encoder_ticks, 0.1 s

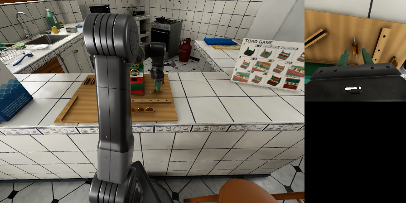R joints 41 34 71 0 75 -113, 420 -403 61, 0 0 -100, -95 32 0, 42. Torso joints 368. Base. Head -32 42. Camera -98 -46 505, 63 -39 -67, -53 -85 0
2518,2432,2851,2050,2906,767,42,368,0,0,2048,1686,2527

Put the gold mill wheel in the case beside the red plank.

2515,2438,2867,2050,2884,770,42,368,0,0,2048,1687,2527
